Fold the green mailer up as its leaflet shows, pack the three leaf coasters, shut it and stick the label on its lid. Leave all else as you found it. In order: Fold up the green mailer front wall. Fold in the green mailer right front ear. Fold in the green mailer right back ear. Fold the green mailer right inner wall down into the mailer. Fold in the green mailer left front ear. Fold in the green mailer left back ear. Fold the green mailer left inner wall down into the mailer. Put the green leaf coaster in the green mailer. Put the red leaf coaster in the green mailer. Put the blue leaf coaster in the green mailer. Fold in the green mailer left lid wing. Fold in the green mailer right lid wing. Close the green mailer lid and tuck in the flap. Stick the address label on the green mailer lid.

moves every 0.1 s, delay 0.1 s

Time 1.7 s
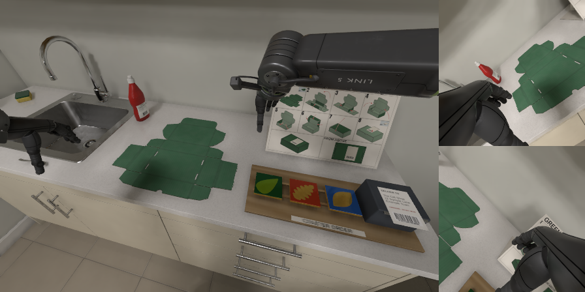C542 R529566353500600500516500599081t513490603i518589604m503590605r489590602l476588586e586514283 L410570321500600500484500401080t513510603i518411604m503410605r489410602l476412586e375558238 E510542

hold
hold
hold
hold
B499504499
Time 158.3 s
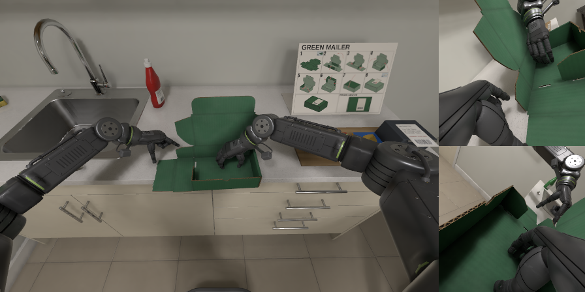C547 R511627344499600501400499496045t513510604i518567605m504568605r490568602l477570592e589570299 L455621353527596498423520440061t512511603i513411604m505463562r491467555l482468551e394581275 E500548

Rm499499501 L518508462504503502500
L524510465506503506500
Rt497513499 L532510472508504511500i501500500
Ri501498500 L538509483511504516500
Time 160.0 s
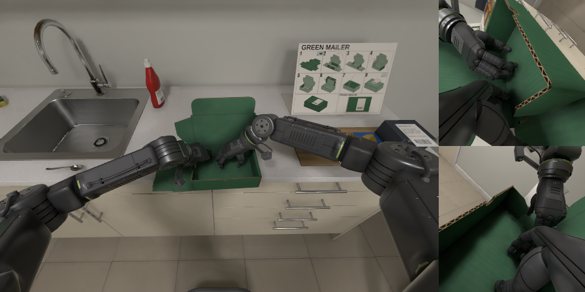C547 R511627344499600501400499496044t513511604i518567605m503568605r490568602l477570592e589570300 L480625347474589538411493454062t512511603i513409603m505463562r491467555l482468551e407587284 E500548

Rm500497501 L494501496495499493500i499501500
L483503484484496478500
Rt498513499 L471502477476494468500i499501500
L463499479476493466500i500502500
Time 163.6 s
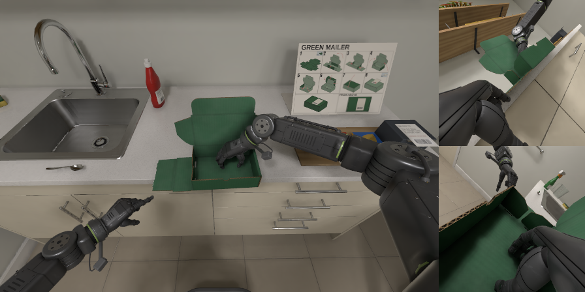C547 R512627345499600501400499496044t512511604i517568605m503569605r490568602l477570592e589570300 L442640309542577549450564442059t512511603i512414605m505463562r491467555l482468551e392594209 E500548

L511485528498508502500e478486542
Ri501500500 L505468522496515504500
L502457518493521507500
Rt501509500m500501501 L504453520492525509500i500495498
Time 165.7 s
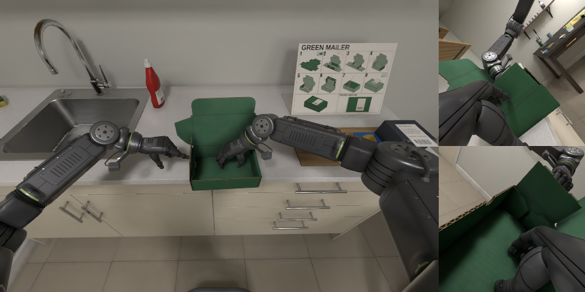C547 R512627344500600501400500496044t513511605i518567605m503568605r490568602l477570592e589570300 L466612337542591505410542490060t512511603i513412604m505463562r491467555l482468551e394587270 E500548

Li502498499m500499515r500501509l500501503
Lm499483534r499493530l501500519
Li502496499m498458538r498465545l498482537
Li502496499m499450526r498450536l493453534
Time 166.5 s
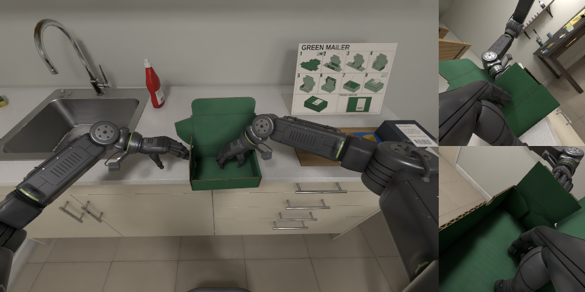C547 R512627344500600501400500496044t513511605i518568605m503568605r490568602l477570592e589570300 L466612337542591505410542490080t512511603i516412605m503412606r489416604l476419589e394587270 E500548

Lt500493501i501499499r500497499l501499500
Lt500482501i500498499
Lt499472502i499497499
Ri500501501 Lt500466500i500497499m500500499
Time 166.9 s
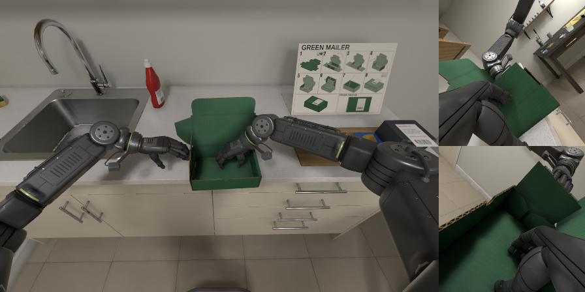C547 R512627344499600501400499496045t513511604i518568605m503568605r490568602l477570592e589570299 L466612337542591505410542490077t513503605i518414605m503412606r489411602l477415587e393587270 E500548

Lt501473499
Rt501510500 Lt502477496
Lt502486497i500498499
Rm500500501 Lt501492498
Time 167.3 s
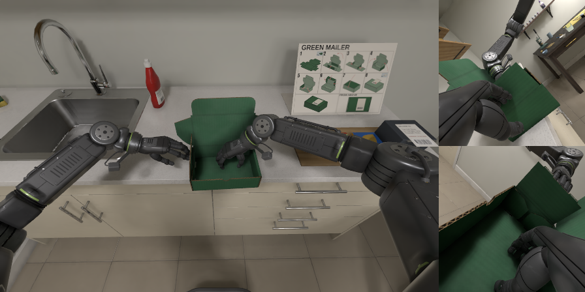C547 R512627344499600501400499496044t513511604i518568606m503568605r490568602l477570592e589570299 L466612337542591505410542490041t513466603i518412605m503412605r489411602l477416588e393587270 E500548

Li500497499
Li500501501
Li500505502
Li500506502
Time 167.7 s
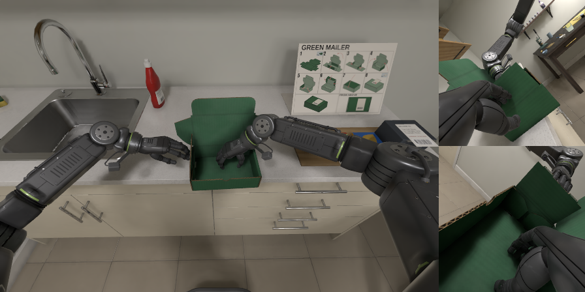C547 R512627344499600501400499496044t513511604i518568606m503568605r490568602l477570592e589570299 L466612337542591505410542490036t514460602i518412605m503412605r489411602l477416588e393587270 E500548

Ri500502500 Li500505501
Li500498499m500499501
Li500495498
L501501503i500495499m499498502
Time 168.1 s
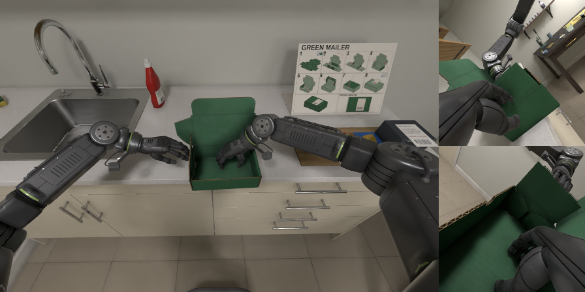C547 R512627344499600501400499496044t513511604i518568606m503568605r490568602l477570592e589570299 L466612337542591505410542490034t514460602i518416606m503412605r489411602l477416588e393587270 E500548

L501501505i500498500
Rt502510500i499501499 L503501506i500499500m499499500
L506502505500500502500m500499498
L510502504m500498497
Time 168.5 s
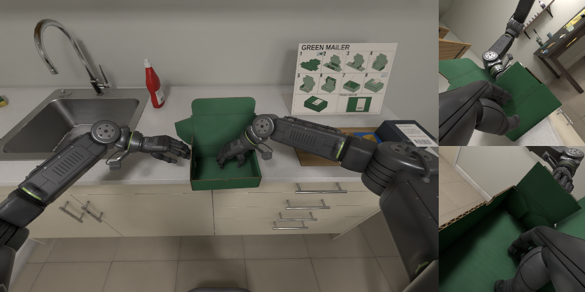C547 R512627344499600501400499496045t513511604i517568605m503568605r490568602l477570592e589570299 L466612338542591505410542490036t514460602i518412605m503411607r489411602l477416588e394587270 E500548

L512503503m501497497
Ri501499500 L514504502499499501500i500498499m501498497
Ri501499501m499500501 L514505502499499502500i499497499m501498498
Rt501511500 L515506502i499495498m501499501
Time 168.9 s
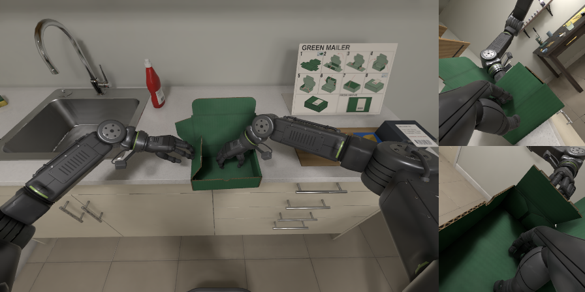C547 R512627344500600501400500496045t513510605i517568605m504567605r490568602l477570592e589570300 L470613338541591505409541490035t514460602i518414605m504411603r489411602l477416588e396588272 E500548

Rm499501501 L515508503500500502500i499493497m500501503
L514510503i499493497m499504504
L512513502500500500500i500496499m498504504e505504503
L509514502500500499500i501500500m498501503
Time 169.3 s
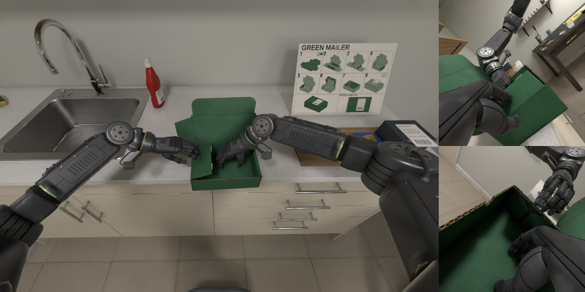C547 R512627344500600501400500496045t513511605i518568605m503567605r490568602l477570592e589570300 L474615339539592505409540490036t514460602i517410604m504414606r489411602l477416588e398589274 E500548

L506515501i501502501m498498501
L504515501499500501500m499495498
L502514501499500504500m500494496
Ri500498500 L502513502499500509500m502494495
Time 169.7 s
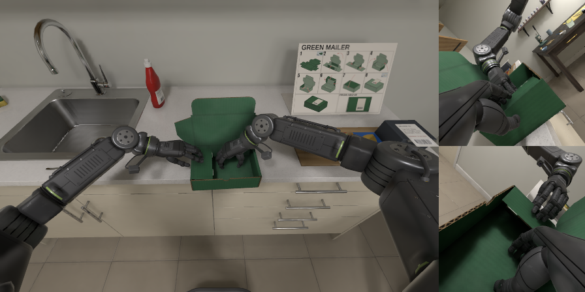C547 R512627344500600501400500496045t513511605i518568605m503568605r490568602l477570592e589570300 L475619339540592505409540490037t514460602i518411604m502410606r489411602l477416588e399590274 E500548

L502511502498500514500i500502501m503497496
Rt502511499 L503510502498500519500i500504501m502502499
L504508502497500522500i500506502m500505502r501502500
Rm500501501 L504507502498500522500i500508503m499505503r501504500
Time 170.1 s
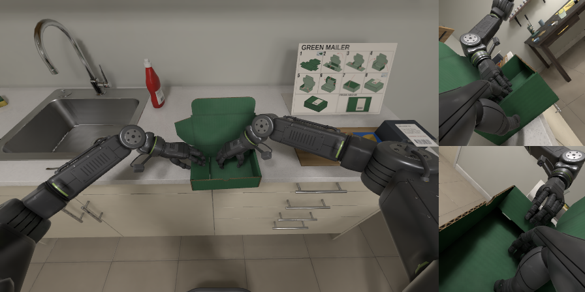C547 R512627344500600501400500496045t513511605i517569605m503568605r490568602l477570592e588570300 L476622339525597503404525489039t514460602i518410604m504408602r489410602l477416588e400589277 E500548

L504505502498500520500i500509503r501504500
Rt502510499i500497499 L502503502499500516500i499509502r500504501
L501502502i499506502r500500501
Ri500496499 Li499501500r499498500
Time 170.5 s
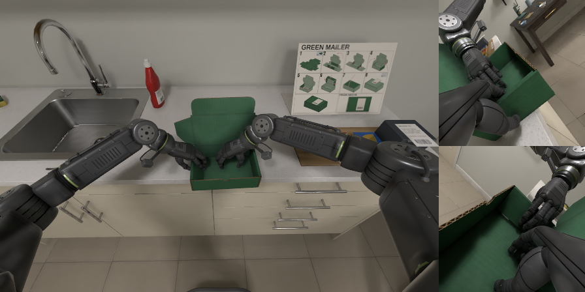C547 R511627344499600501400499496044t513511604i518567605m503568605r490568602l477570592e588570300 L476624339503600501401504489034t514460602i518417606m503411605r490414602l477416588e403585283 E500548

Ri500500501m500499501 Li499497499r499497500
Ri500501501 Li500494498
Ri500502501 Lr500499500
Li501500500m500500501
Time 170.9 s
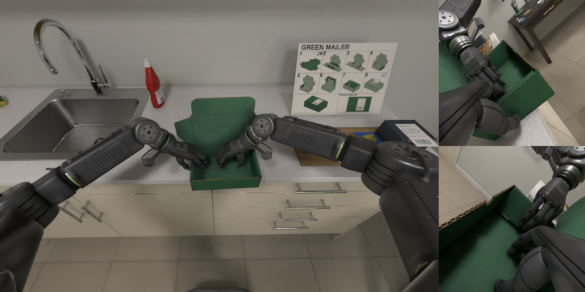C547 R512627344499600501400499496043t513511604i518566605m504568605r490568602l477570592e588570299 L476624339502600501401502489037t514460602i517411604m503411605r489411602l477416588e403584284 E500548

Rt501509500i500503500 Lm500501501
Lm500503502
Lt499508502i500504501m500501500r500502500l499502501
Ri500503500 L502501501t499505502r500504500l500504502
Rm500498500 L505501500501500501500i500503501r500504500l500505502
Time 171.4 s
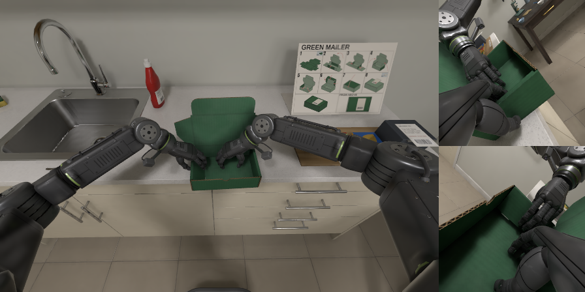C547 R512627344499600501400499496044t513511604i518567605m504568605r490568602l477570592e588570299 L476624339502600501401502489040t513464603i518412604m503411605r489412602l477418589e403584284 E500548

L508501499502500501500r500505500l500505502
Ri500503501m499498501 L509501499503500502500r500499500
L509501499t500499500m500499500l500506501
L509501499503500501500t500497498i500504501m500502500r500501500l500498499
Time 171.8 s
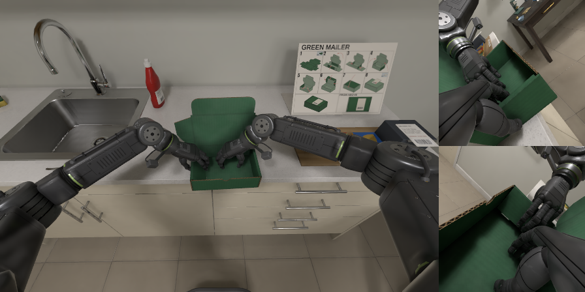C547 R512627344499600501400499496044t513511604i518567605m503568605r490568602l477570592e588570300 L479624338500600503401501489042t513467605i518414605m503411605r489414602l477424591e404585284 E500548

L507501499t503481491i500512503m500507501l500493497
Rt501509500 Lt506466480i499519503m500511501r500505501l500493498
L503501501500500500500t508460475i499520502m500511501r500506501
Ri501505500 L503501501i500514500
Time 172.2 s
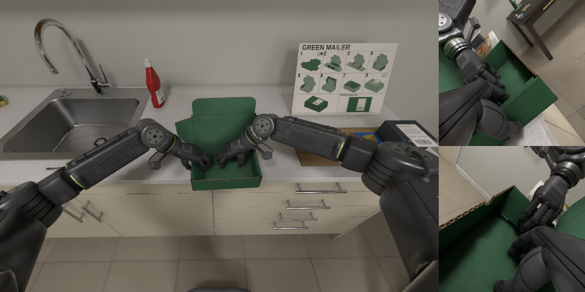C547 R512627344499600501400499496044t513510605i517565605m503566605r490568602l477570592e590570299 L480624338499600506401500489029t512466603i517427608m503421606r489418603l477418589e405585284 E500548

Rt500511500 Lt506467479i500513499l500501501
Ri501507500 L506500500r500503500l500502501
Ri500507501m500502501 L505500500t506470481
Rt500512499i500507500 L504501500t506470480i500510500r500503500
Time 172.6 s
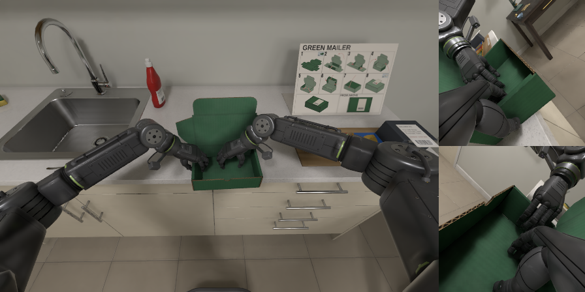C547 R512627344500600501400500496045t513509605i518567605m503566605r490568602l477570592e590570299 L479624338499600505401500488024t512463603i517429607m503424606r489422603l477420590e405585284 E500548

L504501500r500499499l500499500
Rt500512499i500505500 L503501500i500511500r500495499l500498499
L503501500t506471481
Ri500502500m499501500 L503502500t506472482
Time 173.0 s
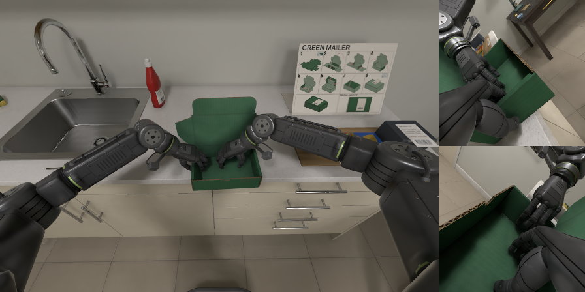C547 R512627344500600501400500496046t513510605i518571605m503567605r490568602l477570592e589570299 L478624338499600505401500488023t512461602i517427607m503424606r489419602l477420590e404585283 E500548

Ri500501500 L502502500i499513500r500503500
Rm500501501 L502502500r500506500
Ri500499500m500501501 L502502500t506471482i500517499m500503499l500503501
Li500518498m500504499r500504500
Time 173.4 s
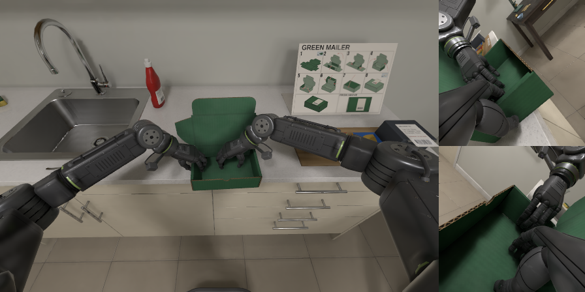C547 R512627344500600501400500496046t513511604i518571605m503568605r490568602l477570592e589570300 L478625338500600506401500489022t512460601i517426607m503424606r489424602l477421590e404585283 E500548

Ri500498500 Lt506473483i500519498r500498500l500501500
Ri500497500 Lt506473482l499497499
Lr500497500
Ri500496500 Lr500501500
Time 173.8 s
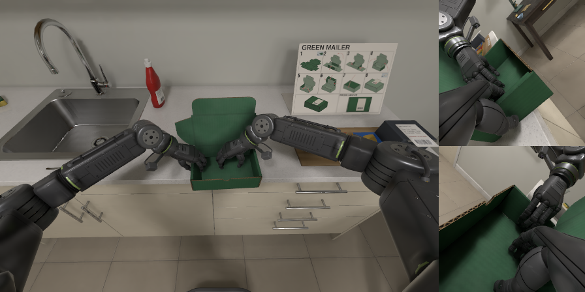C547 R512627344500600501400500496046t513510605i518571605m503567605r490568602l477570592e589570300 L478625338500600506401500488021t512459602i517427607m503425606r489422602l477422591e404585283 E500548

Lr500503500
Ri499495501
Lr500498500
Ri499494501
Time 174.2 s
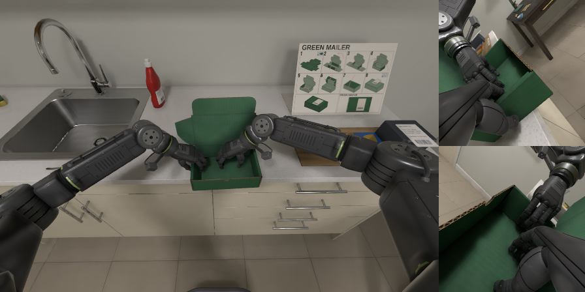C547 R512627344500600501400500496046t513510605i518570605m503567605r490568602l477570592e589570300 L478625338500600506401500488020t512459602i517427607m503425606r489425602l476421590e404585283 E500548

Rm500502501
Lr500502500
Rt500508500i500499500m501500500 Lr500505500
Rt500510499i500497499m500498499 Lm500502500r500503500
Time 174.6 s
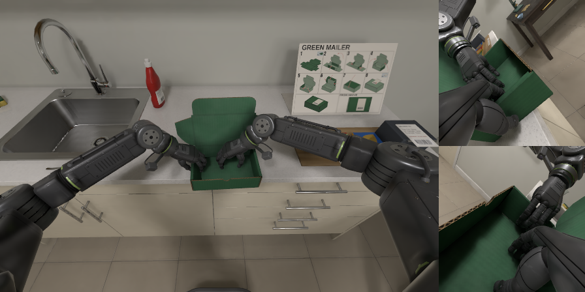C547 R512627344499600500400499496046t513510605i518570606m503567605r490568602l477570592e589570299 L478625338500600506401500488020t512459602i517427607m503425606r489424602l476421590e404585283 E500548

Rt500515498i500495499m500497499 Li500517499r500497500
hold
Rt500513499m500499500
Rt500510499i500496500m500501500 Lr500503500
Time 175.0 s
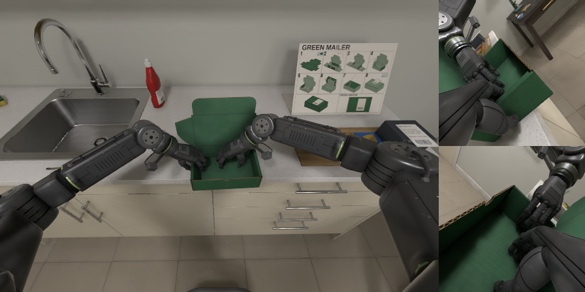C547 R512627344500600500400500496045t513510604i518570605m503564605r490568602l477570592e589570299 L478625338500600506401500488020t512459602i517427607m503425606r489422602l476421590e404585283 E500548

Rt500508499i500497500 Lr500505500
Rt500506500i500498500m500502500 Lr500504500
Rt500506501i500499501m500502501 Lr500497500
Rt500505501 Lm500503500
Rt500506500
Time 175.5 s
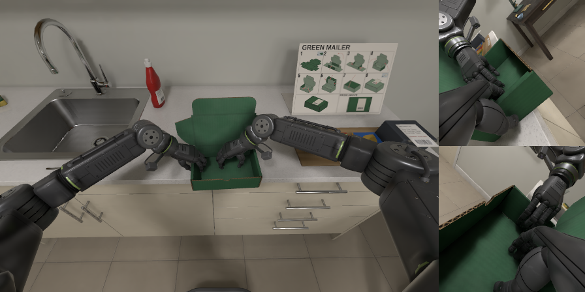C547 R512627344499600500400499496046t513509604i518570605m503565604r490568602l477570592e589570299 L478625338500600506401500488020t512459602i517427607m503425606r489425602l476421590e404585283 E500548

Rt500508500i500498500 Lr500502500
Rt500509500m500501500 Lm500502500r500505500
Lr500503500
Lr500497500
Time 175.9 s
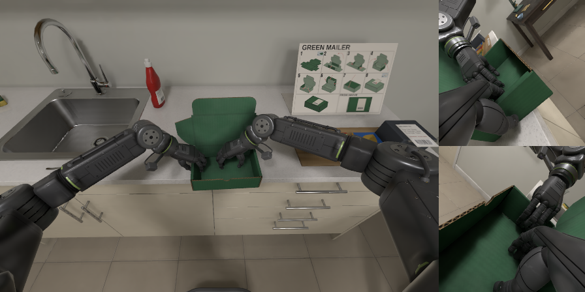C547 R512627344499600500400499496046t513509604i518570605m503566605r490568602l477570592e589570299 L478625338500600506401500488020t512458602i517427607m503425606r489424602l476421590e404585283 E500548

Li500518499
Li500517499
Lr500504500
Lr500505500
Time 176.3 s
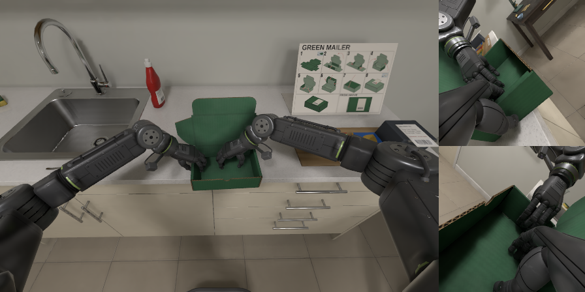C547 R512627344500600500400500496046t513509604i518570605m503566605r490568602l477570592e589570299 L478625338500600506401500488020t512458602i517427607m503425606r489422602l476421590e404585283 E500548

Lr500503500
Lt507474483r500496500
Lr500496500
hold
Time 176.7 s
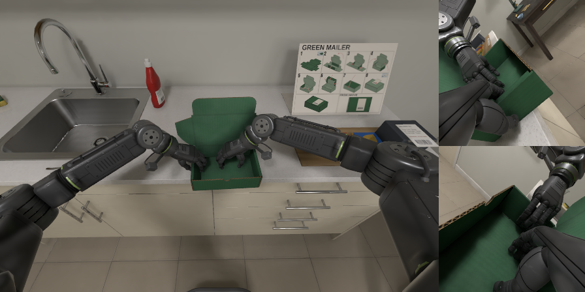C547 R512627344500600500400500496046t513509604i518570605m503566605r490568602l477570592e589570299 L478625338500600506401500488020t512458602i517427607m503425606r489425602l476421590e404585283 E500548

Lt506474483r500504500
Lr500505500
Lr500503500
Lr500496500
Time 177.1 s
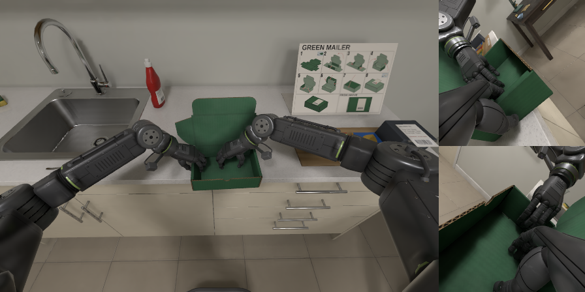C547 R512627344500600500400500496046t513509604i518570605m503566605r490568602l477570592e589570299 L478625338500600506401500488019t512458602i518427607m503425606r489425602l476421590e404585283 E500548

Li499518499m500503500r500496500
Li499517499
Lr500504500
Lm500502500
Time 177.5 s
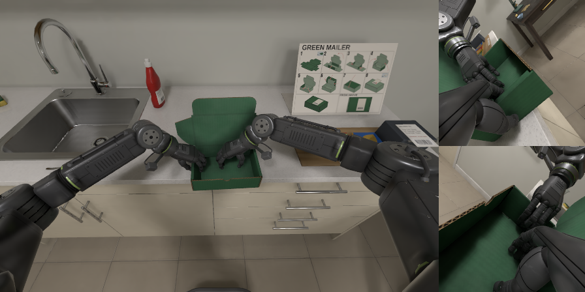C547 R512627344500600500400500496046t513509604i518570605m503566605r490568602l477570592e589570299 L478625338500600506401500489019t512458602i517427607m503426606r489422602l476421590e404585283 E500548

Lr500503500
Lr500496500
L502501500
L501501500
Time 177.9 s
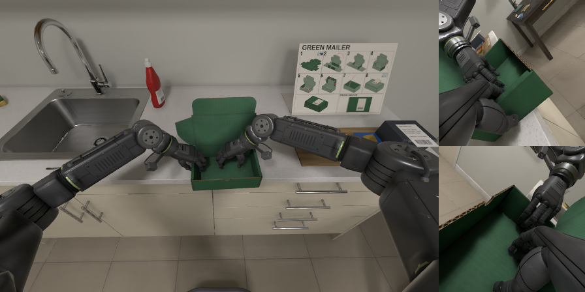C547 R512627344500600500400500496046t513509604i518570605m503566605r490568602l477570592e589570299 L478625338500600506401500489019t512458602i517427607m503426606r489423602l476421590e404585283 E500548

L500501500t506473482i500519497m500505499r500505500l500502501
L500501500t506474483i500520497r500505500
Lr500505500l500502501
Lt506473484i500520497m500505499r500505500l500502501
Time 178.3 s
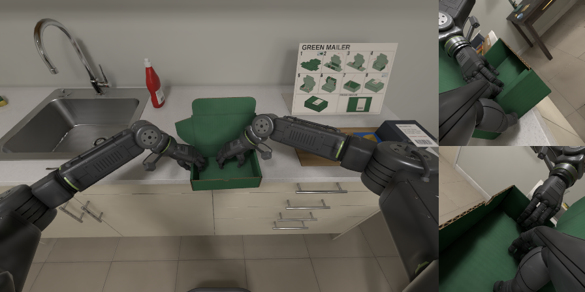C547 R512627344500600500400500496046t513509604i518570605m503566605r490568602l477570592e589570299 L476625338500600505401500489012t513454601i517430606m504428605r489426602l476423591e403585282 E500548

Lt506472484m500505499r500505500l500503501
Lt506471483i500520496m500506499r500505499
Lt507471482
Lt507472480i500512497m500501500r500498500l500504501
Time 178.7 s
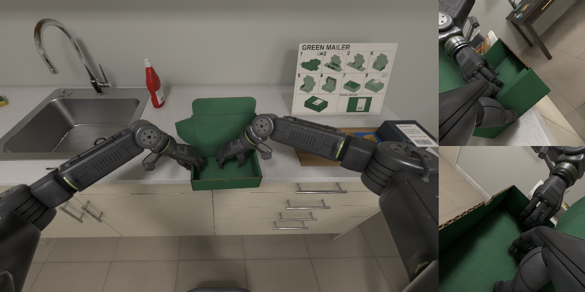C547 R512627344500600500400500496046t513509604i518570605m503566605r490568602l477570592e589570300 L476625338499600506401500489005t512452602i517437606m504433604r489432602l476424591e403584282 E500548

Lt507471480
hold
Lm500501500r500501500
Lr500503500
hold
Lr500498500
Lt507472481
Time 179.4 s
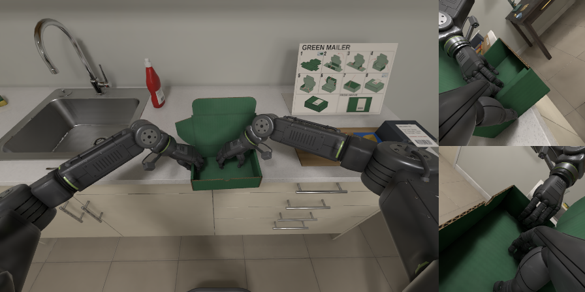C547 R512627344500600500400500496046t513509604i518570605m503566605r490568602l477570592e589570299 L476625338499600505401499489004t513452602i518436605m504433604r489432602l477426592e403584282 E500548

Lt506473482
Lt506474483i500512498r500502500
R503514499 Lt506475483i500511498m501500500r500504500
R501507500 Lt506475484m500499500r500503500
R499499502 Lt506476484i499510498r500498500
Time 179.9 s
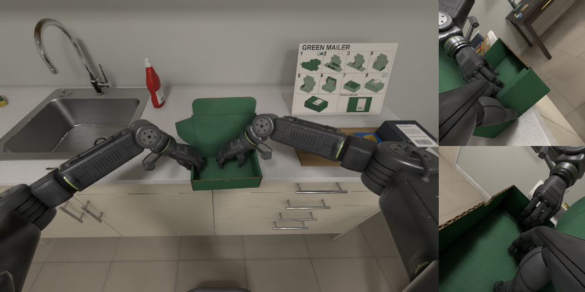C547 R512627344500600500400500496046t513509604i518570605m503566605r490568602l477570592e589570300 L476625338499600505401499489005t513452602i518436605m504433604r489431602l477426592e403584282 E500548

R499493502 Ll500501500
R499486501
R502475497t500497500m500501500 L502501498500502500500t504478485i500522495m500507499r500505499l500502500
R505465493 L500500497500505500500i500525495m500508499
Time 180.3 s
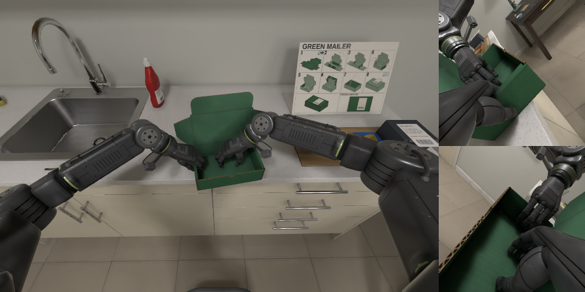C547 R511625344499600500400499496038t513517604i518568605m503566605r490568602l477570592e588569298 L476624337499600505401500489004t514448600i517431605m504431604r489430602l477427592e403584281 E500548

R513457492500503501500 L500500497500507500500r500505500
R513466494500504501500 L500501499500506500500t503477484i500523495r500504500l500502500
Lt503476483r500504500
Rt500499500 Lr500502500l500502500
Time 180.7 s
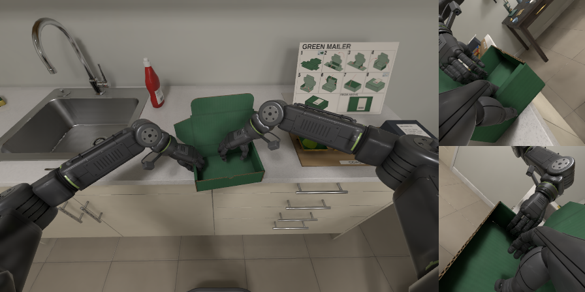C547 R514613342498600501400498498043t513512604i518568605m503567605r490568602l477570592e594564297 L477625337499600505400500495003t514449601i517433605m503434604r489435602l477429592e403584282 E500548

R501499499 L500501499r501500500l500502500
hold
hold
R495509498500498500500 L500499498500499500500t502477484r500502500l500502500
R493513498 L500499497500498500500
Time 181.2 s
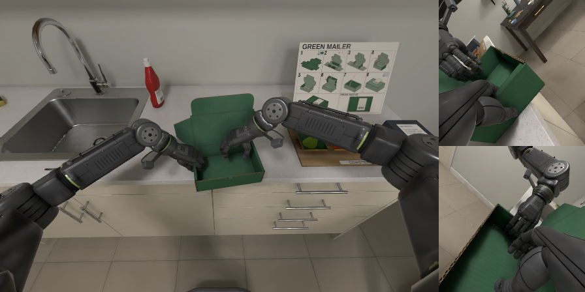C547 R515611342498600500400498499044t513511604i518568605m503567605r490568602l477570592e595563296 L476625337499600505400500496003t514449601i518433605m503434604r490435602l477431592e403584282 E500548

R504495496500501500500 L500499497500501500500
R522470494500508501500 L500499498500504499500
R544461493500519501500 L501499498500507500500
R559470492500530501500e552478461 L501499498500506500500
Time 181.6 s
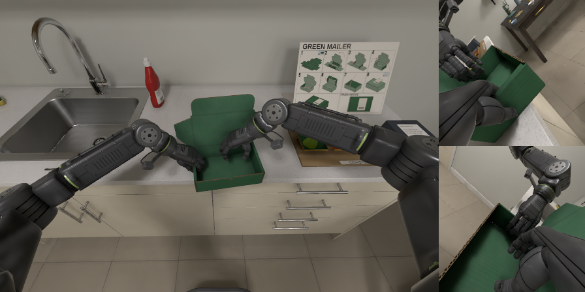C547 R518608341497600500400497503044t513511604i518568605m503567605r490568602l477570592e601561292 L477624336500600505400500498003t514449601i518433605m503434604r490435602l477433592e404584281 E500548

R563483491500537501500
R559491490500540501500 L500500499500502500500t501477484m501506498r500501499
R552495491500541500500
R545497493500541500500
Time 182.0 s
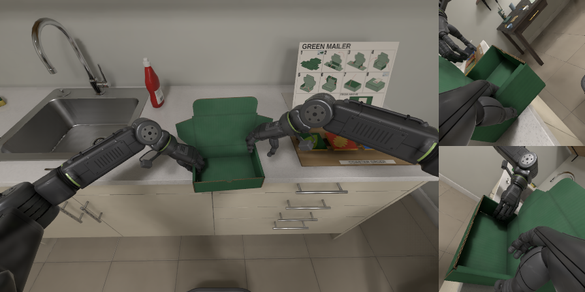C547 R537602338497600502410496544044t513511604i518568605m503567605r490568602l477570592e617555277 L476624336500600505400500503003t514449601i518433605m504434604r490435602l477433592e403584282 E500548

R536500496500541500500 Lt501477484r500504500
R528503499501541500500
R522505501501541500500
R518506506501541501500
